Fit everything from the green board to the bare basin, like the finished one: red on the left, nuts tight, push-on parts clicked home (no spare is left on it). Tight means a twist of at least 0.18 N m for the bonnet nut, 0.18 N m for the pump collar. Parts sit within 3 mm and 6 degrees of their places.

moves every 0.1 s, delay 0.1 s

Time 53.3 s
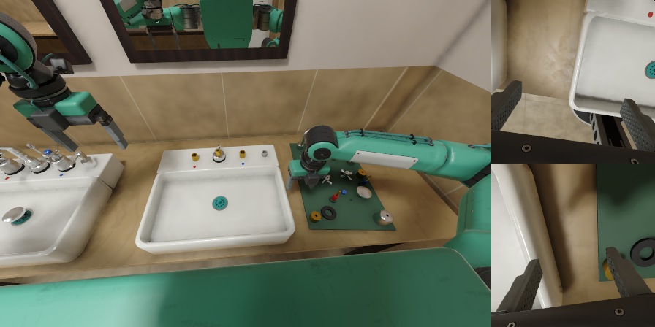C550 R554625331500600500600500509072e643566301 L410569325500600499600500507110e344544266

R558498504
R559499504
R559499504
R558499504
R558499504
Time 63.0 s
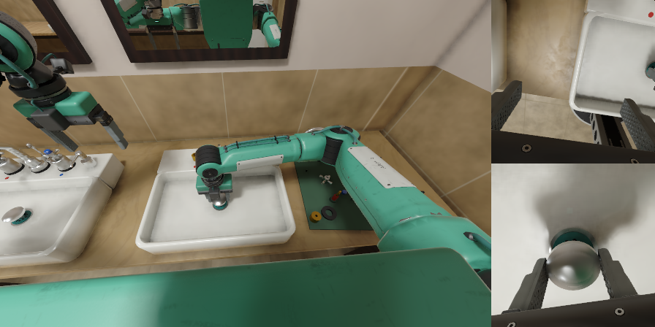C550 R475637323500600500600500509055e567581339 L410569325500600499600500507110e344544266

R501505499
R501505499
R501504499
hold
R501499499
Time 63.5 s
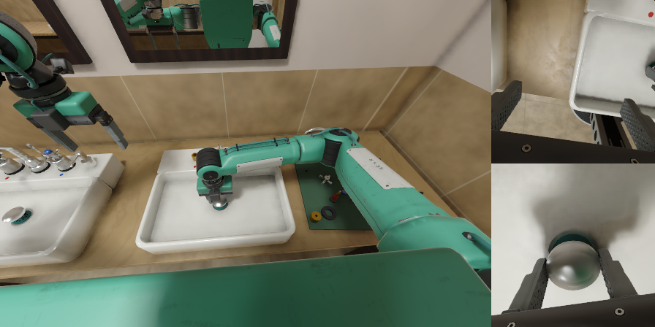C550 R475639324500600500600500509055e567582339 L410569325500600499600500507110e344544267

hold
hold
hold
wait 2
R501499500500500500515
hold
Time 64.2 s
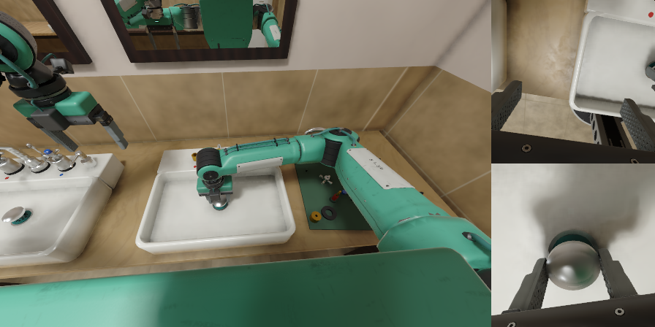C550 R475639323500600500600500509058e567582338 L410569325500600499600500507110e344544266

hold
hold
R501497499
R501489499
R504479499
R513469498
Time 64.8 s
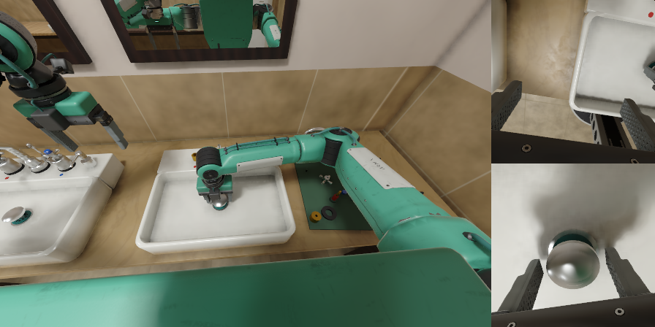C550 R475636323500600500600500509070e567580339 L410569325500600499600500507110e344544266

R525468497500501500503
R540478497500503500500
R552489497500504500500
R557495496500504500500e556495489
R556497495500504500500e555495485
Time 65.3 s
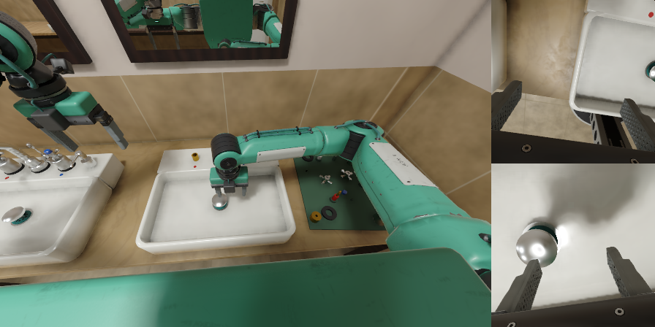C550 R493625323500600500600500505073e588575337 L411569325500600499600500507110e344544266

R555498495500504500500e555494481
R555498496500504500500
R556498496499504499500
R557498496499504499500
R556498496500504500500
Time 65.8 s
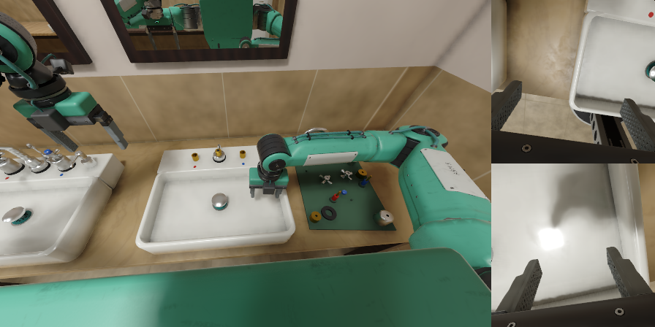C550 R522625321500600500600500498073e618572324 L410569325500600499600500507110e344544266

R556498496500504500500
R556497496500504500500
R556497496500504499500e548484451
R555497497500504499500
R555498497500504500500
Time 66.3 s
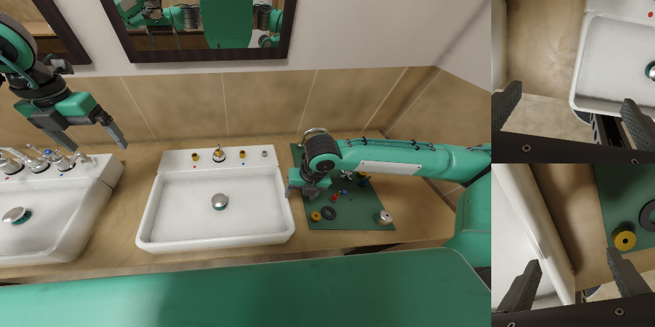C550 R550624320500600500600500490073e644566299 L410569325500600499600500507110e344544266

R556499496500505500500
R553504495500505499500
R546517496500503499500
R535531497
R519539498500501500500
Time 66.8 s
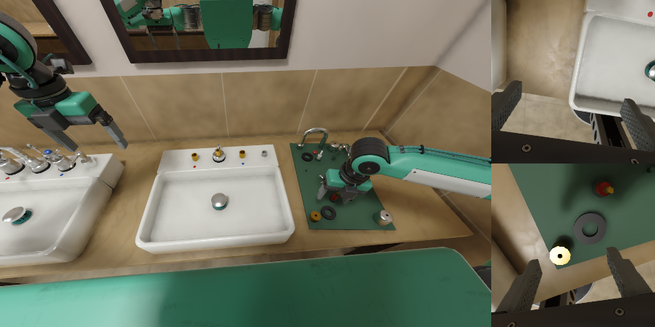C550 R577628319500600500599500484073e658561272 L410569325500600499600500507110e344544267

R506538499
R500529499
R500517499
R500506499
hold
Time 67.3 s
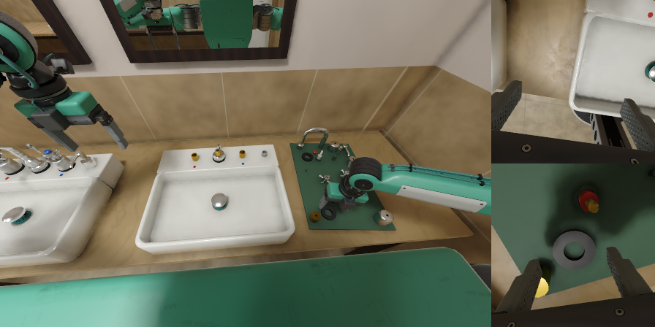C550 R580643318500600500598500483073e657564272 L410569325500600499600500507110e344544266

hold
hold
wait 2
R498499499
hold
hold
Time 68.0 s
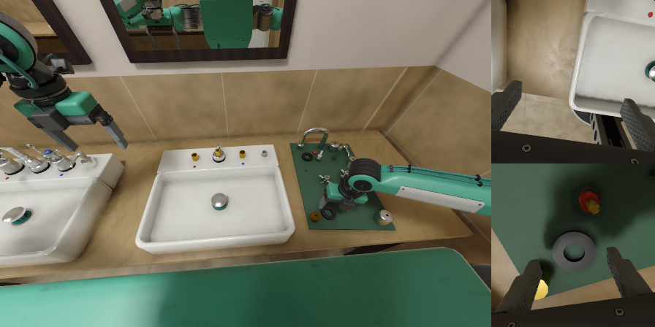C550 R579643318500600500599500483073e657564272 L410569325500600499600500507110e344544267

hold
R501505499
R502510498
R502516498500500499500
R501518498
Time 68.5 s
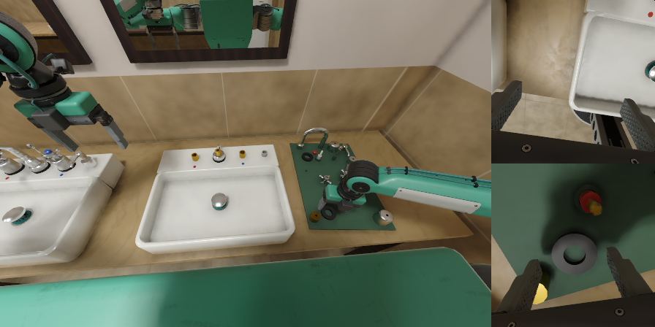C550 R580647318500600500599500483073e657565273 L410569325500600499600500507110e344544267

R500515499
R500510499e499501504
Re500498503
R500501499
hold
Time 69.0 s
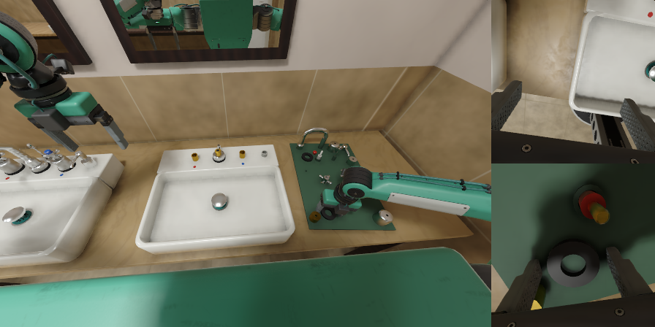C550 R580652318500600500598500483072e656566274 L410569325500600499600500507110e344544267

R500500499500500500460
R500500499500500500460
R501500499500500500460
R501500499500500500490
R501499499500500499490
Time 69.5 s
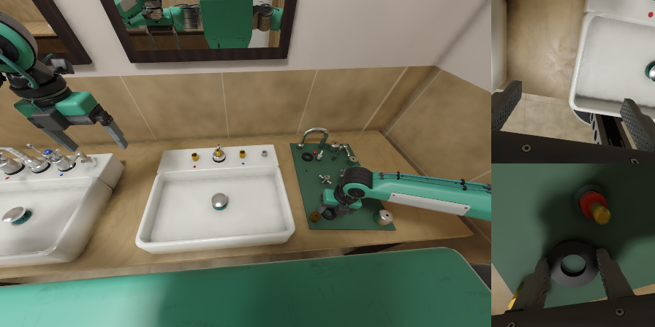C550 R580652318500600500598500483051e657566274 L410569325500600499600500507110e344544267

R500493500500500499490
R500486500
R500484499
R500486498
R500492499
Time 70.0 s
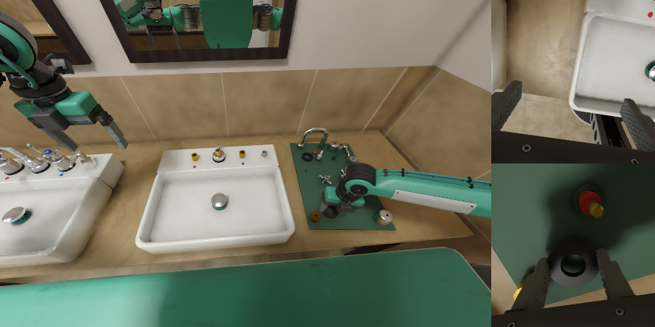C550 R580646318501600500599499483051e657564273 L410569325500600499600500507110e344544267

hold
hold
R500499499
R500497499
R499490499
R497480501
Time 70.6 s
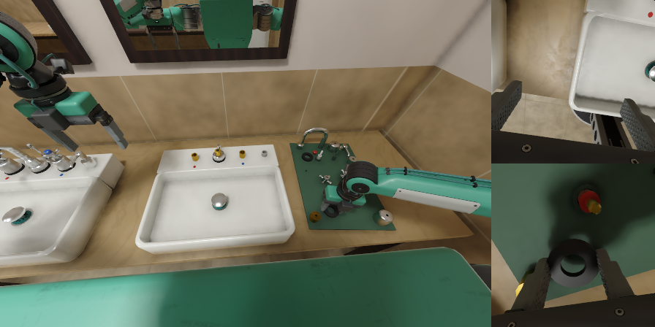C550 R580645318501600500598499483051e657564273 L410569325500600499600500507110e344544267

R489467504
R479458507
R467460511500500501500
R458468515
R452477517500499500500e472506557
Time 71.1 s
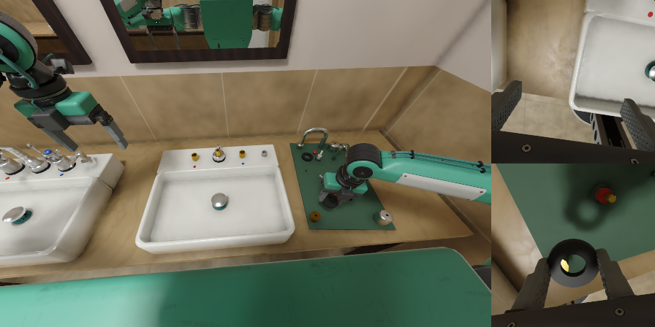C550 R570628322500600500598500483051e652564285 L410569326500600499600500507110e344544267

R448483518e465505561
R447489519500498500500e459506559
R447492519e455508554
R447493519e454506549
R446493518501499501500e451504545
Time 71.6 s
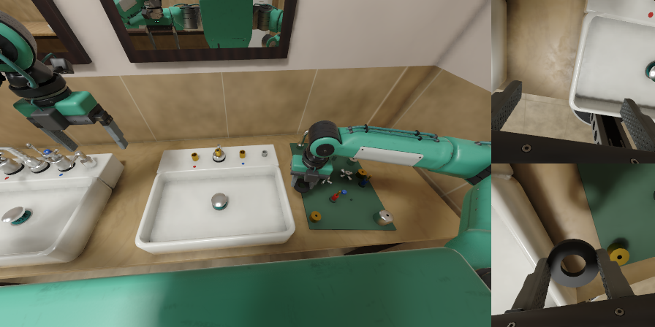C550 R543621332501600500599499485051e631567314 L410569325500600499600500507110e344544266

R448494518e452503539
R447493519e449502536
R447493519500499500500e447500533
R447493519
R449493519500499501500
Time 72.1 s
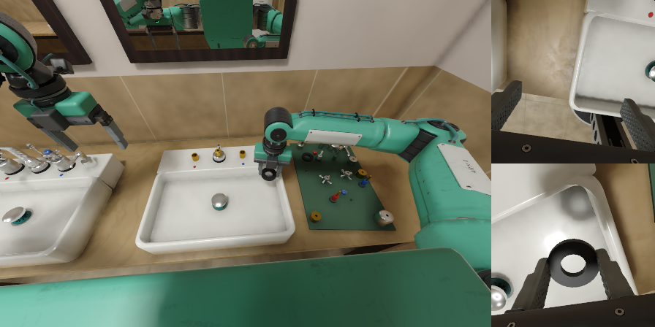C550 R515618342501600500599499487051e604567332 L410569325500600499600500507110e344544266

R448492519501499501500
R448493519
R448493519501499500500
R448493519500498501500e448494511
R449493519e448492508
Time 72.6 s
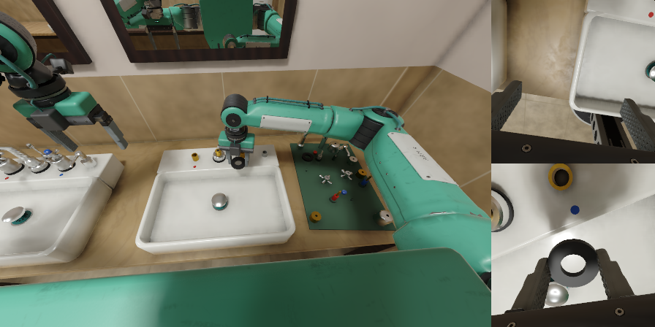C550 R487614352501600500599499488051e577566341 L410569325500600499600500507110e344544266

R449493520501499501500
R449494520
R449497520501498500500
R450501519
R455510517
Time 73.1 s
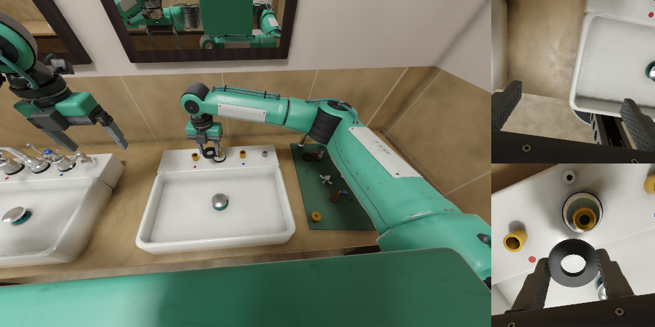C550 R459612362501600499600499491051e547563341 L410569325500600499600500507110e344544266

R464517514
R479518509
R493515504
R501509501501500501500e499502499
hold
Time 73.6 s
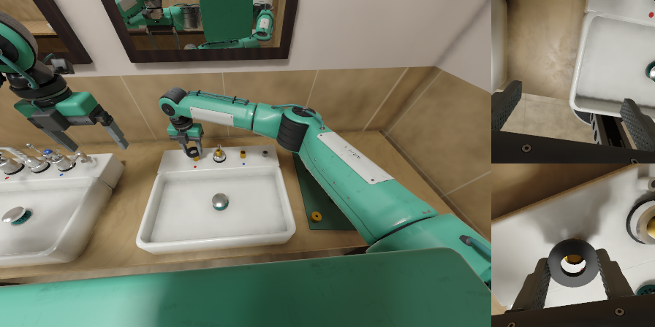C550 R446620367501600500600499491051e535566338 L411569325500600499600500507110e345544266

hold
hold
hold
hold
R502499499
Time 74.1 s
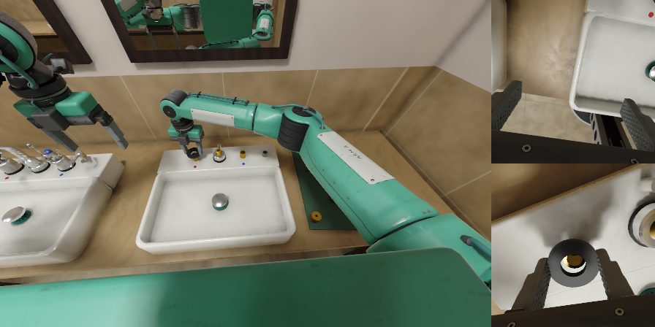C550 R446620367500600500600500491051e535565338 L411569325500600499600500507110e344544266

R503499499
hold
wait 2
R501500499
R501502499
R501504499
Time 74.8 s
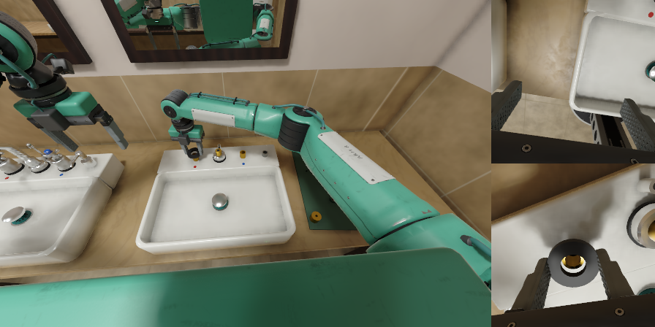C550 R446621367500600500600500491051e536566338 L411569325500600499600500507110e344544266

R501505499
R501505499
R501505499
R501504499
R501504499
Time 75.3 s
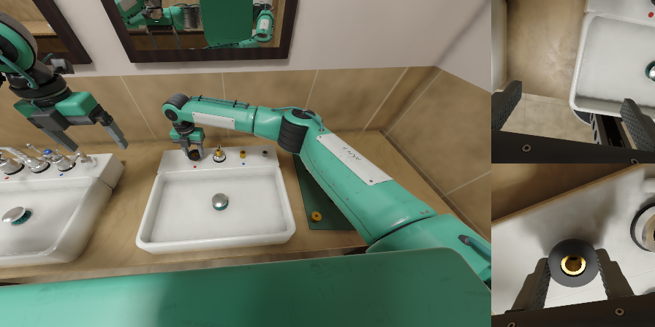C550 R446624367500600500600500491051e536567338 L411569325500600499600500507110e344544266

R501505499
R501505498
R502505498
R502504499
R501505499
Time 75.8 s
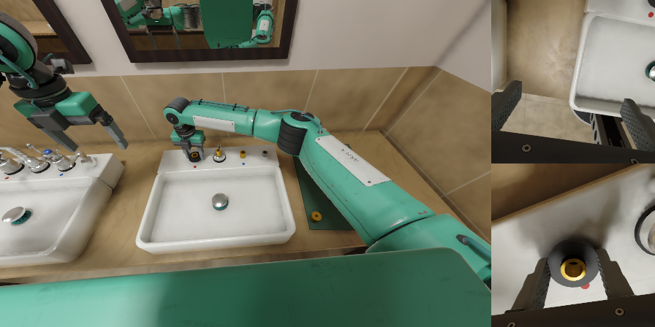C550 R446627367500600500600500491051e536569338 L411569325500600499600500507110e344544266

R501505499
R501505499
hold
R501502499
hold
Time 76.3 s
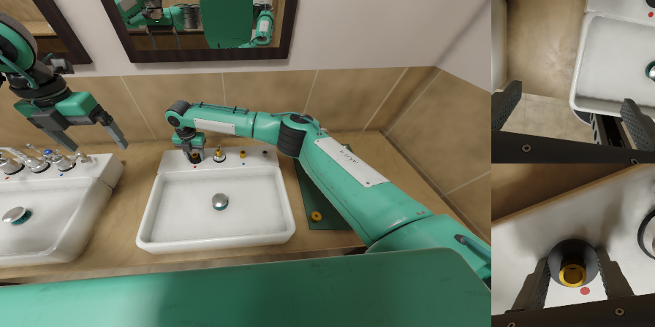C550 R446629367500600500600500491051e535570338 L411569325500600499600500507110e344544266

R501499499
hold
hold
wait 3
R501499499500500500519
hold
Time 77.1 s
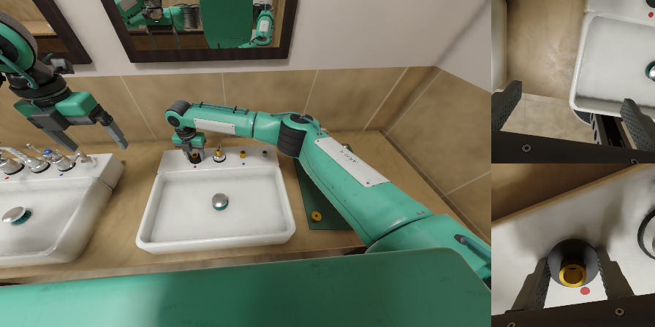C550 R446629367500600500600500491051e535570337 L411569325500600499600500507110e344544266

hold
hold
hold
R501492499
R501483499
R505469498
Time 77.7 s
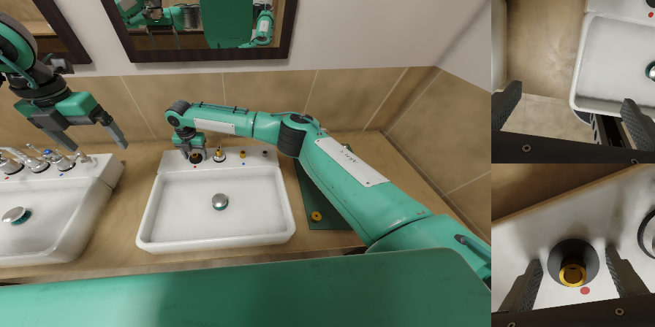C550 R446627367500600500600500491070e536569338 L411569325500600499600500507110e344544266

R512457496
R528464493500499500500
R544481488500498500460e546495509
R555497486500498500460e555500508
R558503485500498500467
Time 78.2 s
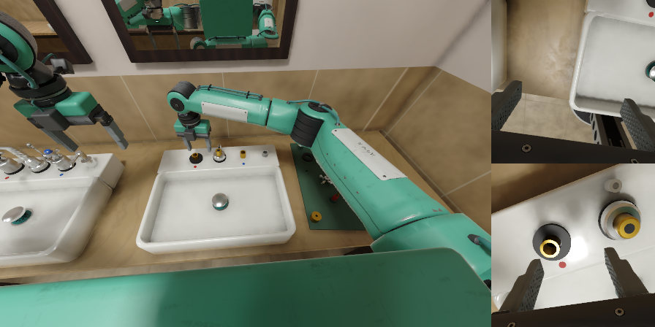C550 R459613363500600501600500493047e554564342 L411569325500600499600500507110e345544266

R559505485499498500500
R557506484499498500500
R558506484499498500500
R558506484499498499500e555504490
R559506485499498499500e554501487
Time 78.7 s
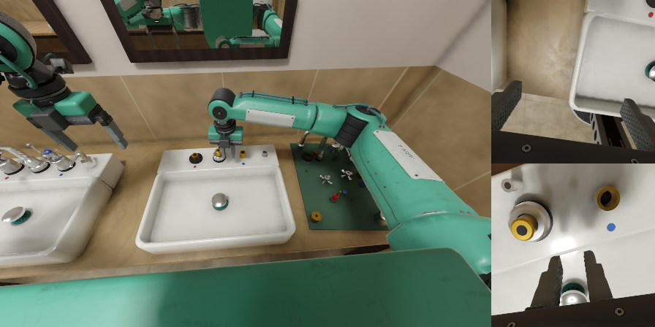C550 R489615356499600501600501497024e584567339 L410569325500600499600500507110e344544266

R558507485e555503483
R559507484500498500500e555503479
R558506484500498500500
R558505485499498500500
R558505485499498500500
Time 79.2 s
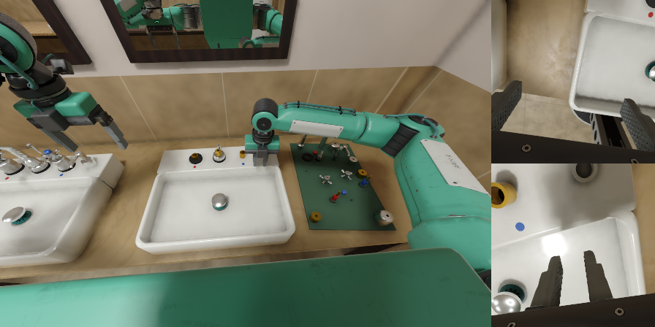C550 R518619349500600501600500500024e613568328 L410569325500600499600500507110e344544266

R558506485500498499500
R557506485500498499500
R556505485499498500500e544494460
R557505484499498500500e545490455
R558505484500498500500
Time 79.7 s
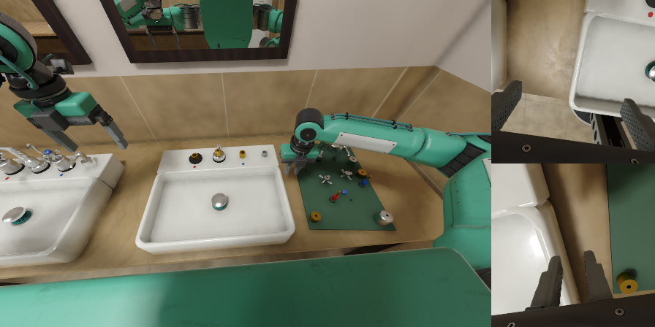C550 R548622342500600500600500504024e638565307 L410569325500600499600500507110e344544266

R556505485500498499500
R556505485500498499500
R557505485500498500500
R554506486500498500500
R550507487
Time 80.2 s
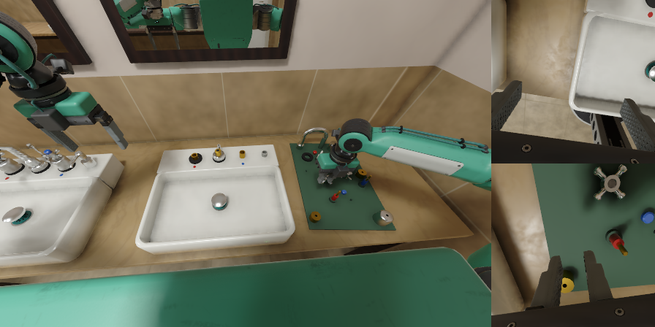C550 R577625335499600500600501508024e655561279 L410569325500600499600500507110e344544266

R534510491500499499500
R516512495
R504509498
hold
R500500499
